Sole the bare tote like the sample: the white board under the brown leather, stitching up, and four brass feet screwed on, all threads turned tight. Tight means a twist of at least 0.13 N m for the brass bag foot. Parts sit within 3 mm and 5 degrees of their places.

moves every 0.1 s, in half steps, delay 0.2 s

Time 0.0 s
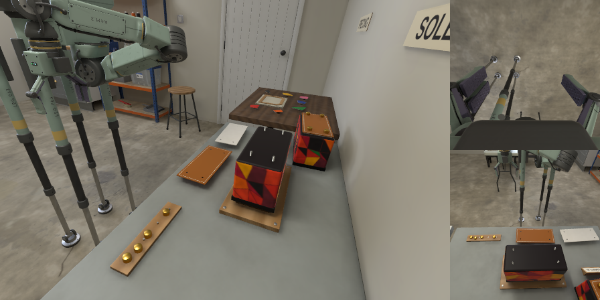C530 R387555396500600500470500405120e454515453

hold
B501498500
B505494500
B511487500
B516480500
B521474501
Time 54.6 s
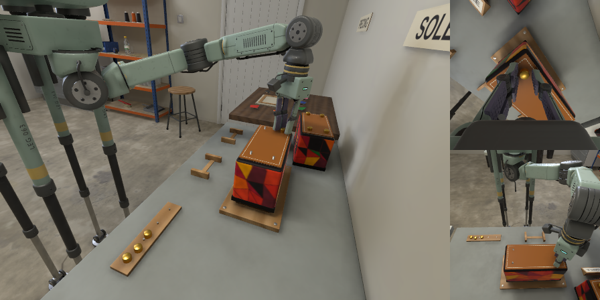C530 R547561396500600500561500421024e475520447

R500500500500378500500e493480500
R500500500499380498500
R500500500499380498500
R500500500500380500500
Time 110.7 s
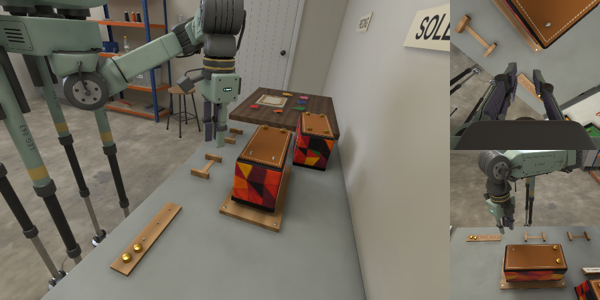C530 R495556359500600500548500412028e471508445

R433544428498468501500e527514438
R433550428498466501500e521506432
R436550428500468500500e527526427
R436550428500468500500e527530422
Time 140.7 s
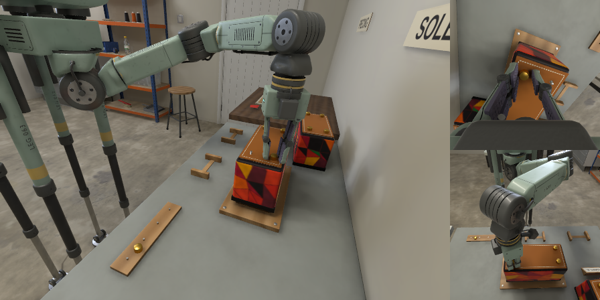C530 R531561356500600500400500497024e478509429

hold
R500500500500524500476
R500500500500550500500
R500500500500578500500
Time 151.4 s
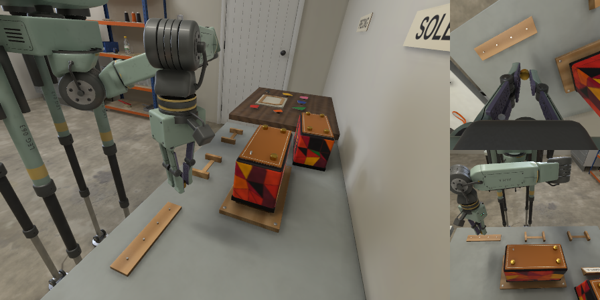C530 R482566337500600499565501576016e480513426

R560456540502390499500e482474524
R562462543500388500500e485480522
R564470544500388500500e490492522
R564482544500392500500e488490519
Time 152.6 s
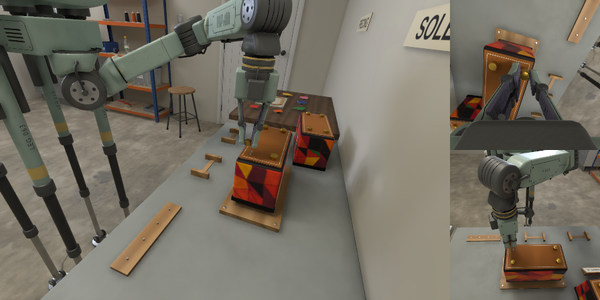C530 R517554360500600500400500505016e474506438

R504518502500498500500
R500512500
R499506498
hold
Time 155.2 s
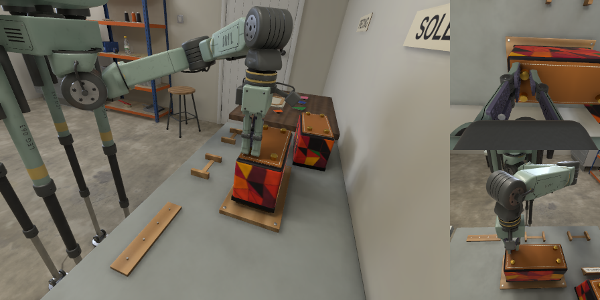C530 R519561361501600500543500590016e478519440

R500502500501622502500
R500500500500618500500
R500500500500622500500e498496501
R499500498500622500500
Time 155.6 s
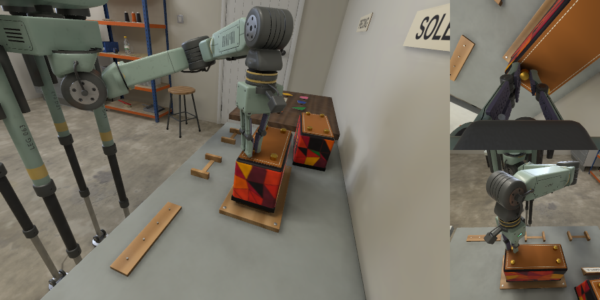C530 R519561361500600500597500523016e478519440

R499500498500622500500e504506495
R500500500501622502500e499496498
R500500500500620500500e497490499
R500500500500622500500
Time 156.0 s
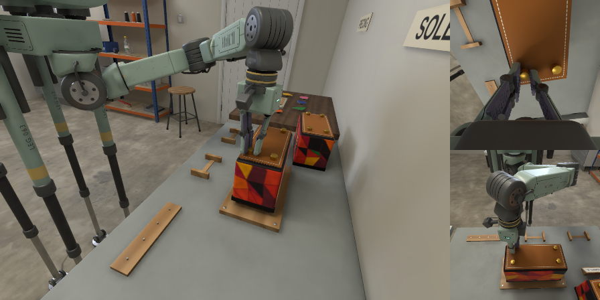C530 R519561361500600500579500439016e478520440

R500500500500622500500e500500500
R500500500500622500500e497492502
R498500501502620499500
R498500501502616499500
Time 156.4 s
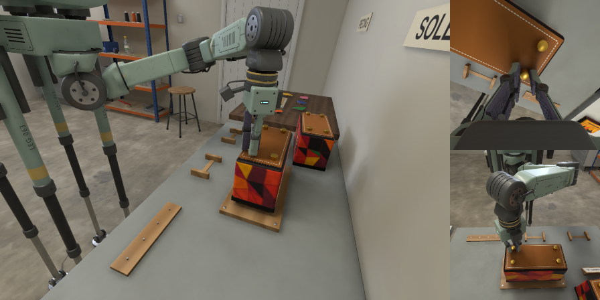C530 R519561361500600500501500400016e478520439

R500500500500600500510
R500500500500536500508
R500500500500464500500
R500500500500416500500
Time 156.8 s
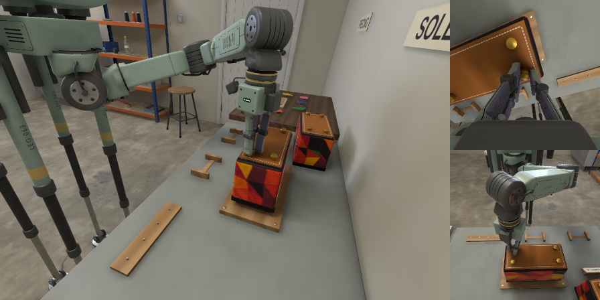C530 R519561361500600500432500427018e479522439

R500500500500390500500
R500500500500382500500
R500500500500380500500
R502500499500380500500
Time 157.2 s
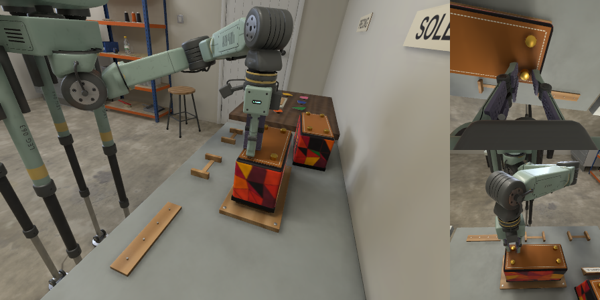C530 R519561361500600500501500400024e478518439

R502500499498380501500
R501498502500378500500
R501498502500378500500e486464499
R500500500500380500500e492484502
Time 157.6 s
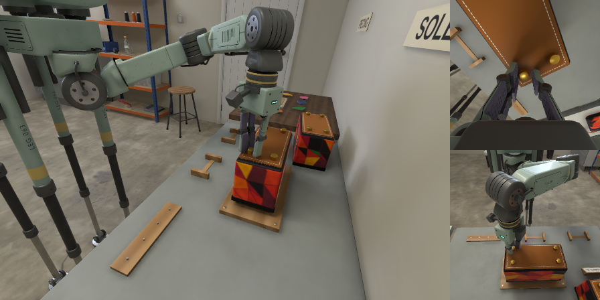C530 R519561361500600500579500438024e476512439

R501500502500380500500e496496505
R500500500500378500500e499500503
R500498500500378500500e499502503
R497500499500380500500e498498501
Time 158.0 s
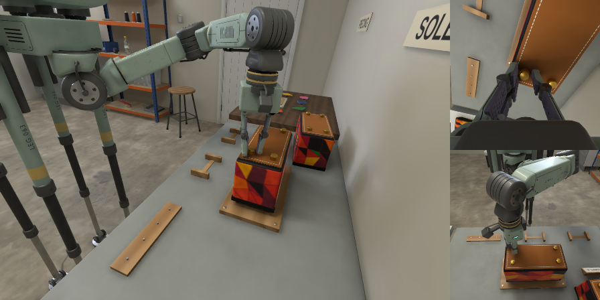C530 R519561361500600500597500522024e475509439

R498500501500380500500e501504502
R500500500500382500500
R500500500500380500500e501504502
R500500500500378500500e500500500
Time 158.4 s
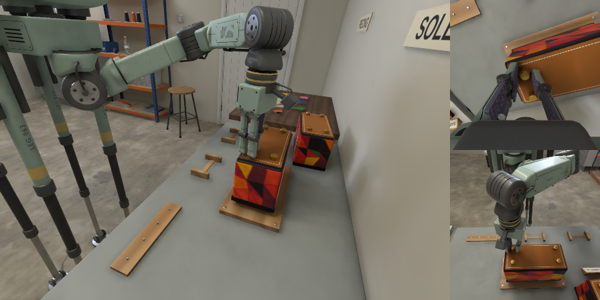C530 R519561361500600500545500589024e474509440

R500500500500380500500e501504502
R498500501500380500500e502502499
R497500499500382500500e501498497
R500500500500380500500e502502499
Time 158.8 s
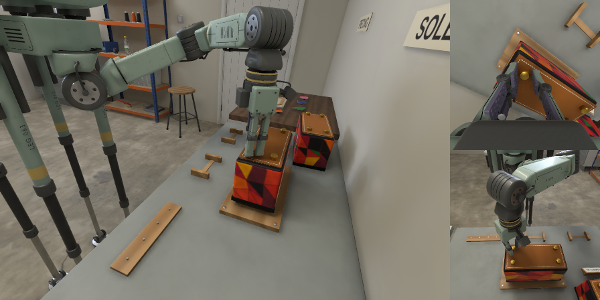C530 R519560361500600500457500590024e475510440

R500500500500380500500
R500500500500382500500
R499498498500392500500e494484497
R500498500500432500500
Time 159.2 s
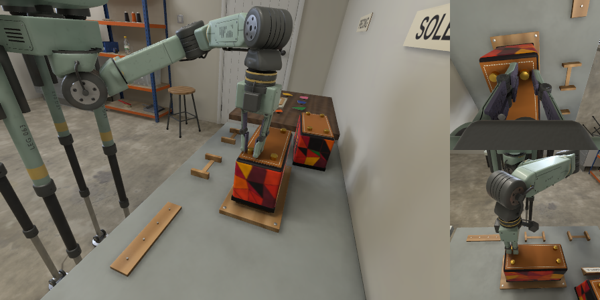C530 R519561361500600500403500525024e474507440

hold
R500500500
hold
R500500500500506500488
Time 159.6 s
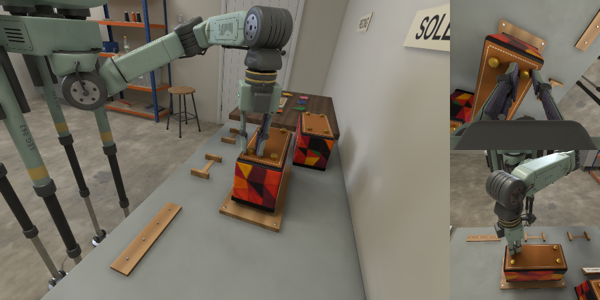C530 R519560361500600500400500496024e473507439

R500500500500530500500
R500500500500558500500
R500502500500588500500
R500502500500608500500e515538503
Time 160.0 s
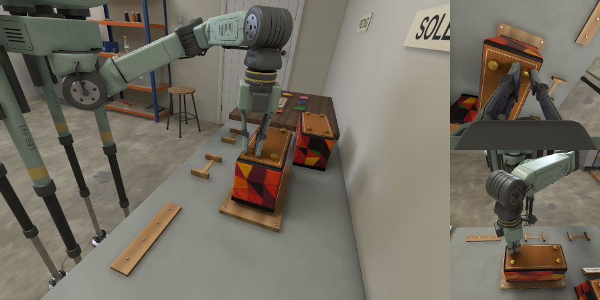C530 R519560361500600500401500511016e474507439

R500502500500618500495
R500502500500620500500
R500502500500620500500
R500502500500620500500
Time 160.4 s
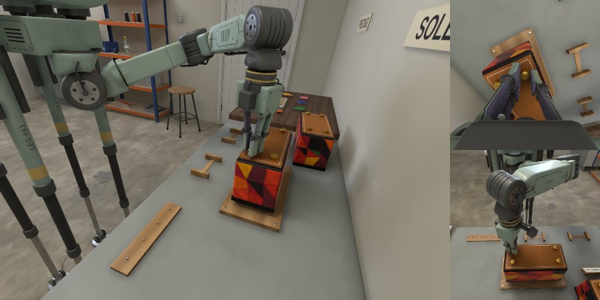C530 R519560361500600500439500579016e476514440

R500502500500620500500
R500502500500620500500e502504499
R500502500500620500500
R500502500500620500500
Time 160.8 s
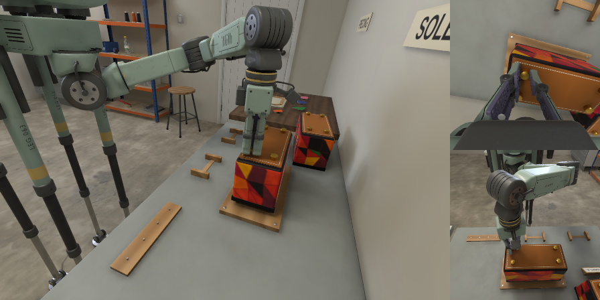C530 R519560361500600500524500597016e478519440

R500502500501620502500e499496498
R499502498501618502500e498488497
R499502498500620500500
R499502498500622500500e500500500
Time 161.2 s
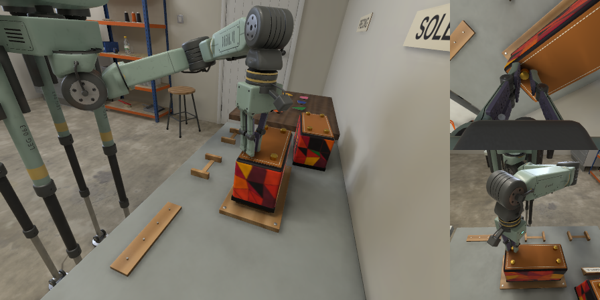C530 R519560361500600500594500533016e478519440

R499502498500620500500e499494498
R499502498500624500500
R499502498501622502500e502506499
R499502498501620502500e497492499
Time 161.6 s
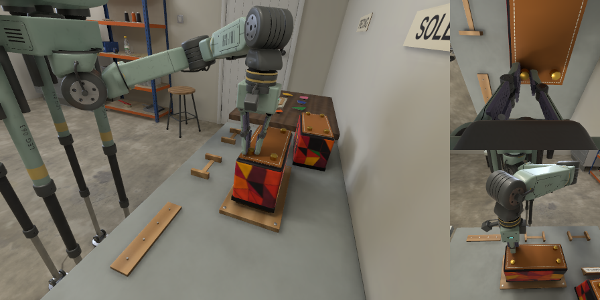C530 R519560361500600500590500456016e478519440

R499502498500620500500
R500502500500624500500e499502503
R500502500500620500500e498494501
R498502501500620500500
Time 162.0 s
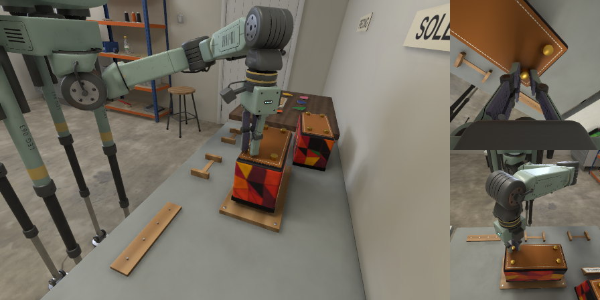C530 R519560361500600500521500402016e478519439

R500502500500616500500
R500502500501600502510
R500502500500538500508
R500500500500466500500
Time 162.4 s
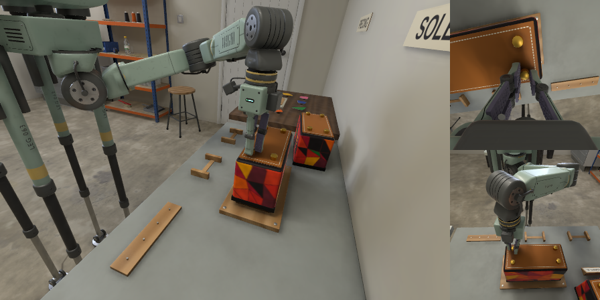C530 R519561361500600500440500420016e479520439

R500500500500416500500
R500500500500390500500
R500500500500380500500
R500498500500380500500
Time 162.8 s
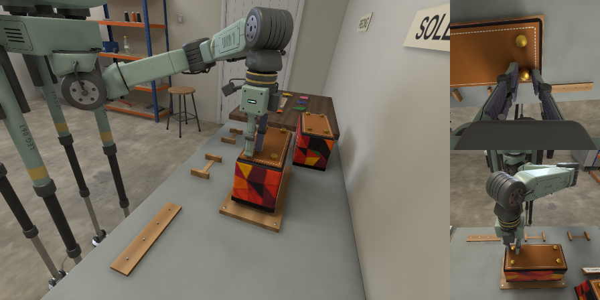C530 R519561361500600500467500406024e479520439

R503498501500380500500
R503500501500380500500
R501500502500378500500e486464499
R500500500500378500500
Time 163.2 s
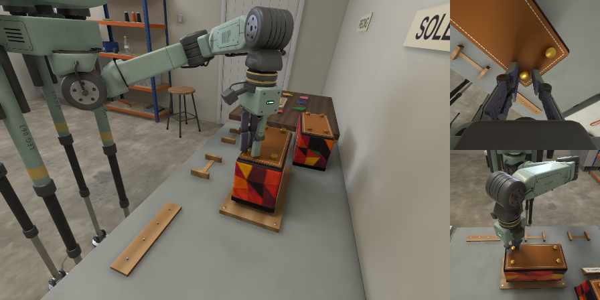C530 R519561361500600500552500414024e477515440

R500500500500378500500e497494502
R500500500500380500500
R500500500500380500500e501504502
R498498501500380500500e499502503
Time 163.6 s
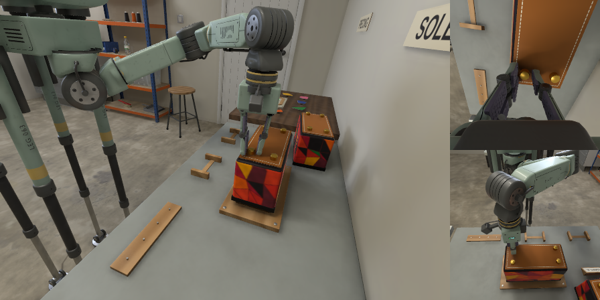C530 R519561361500600500599500488024e475510439

R500500500500378500500e499504503
R500500500500378500500e501502502
R500500500500380500500e498496501
R498500501500380500500e501502502
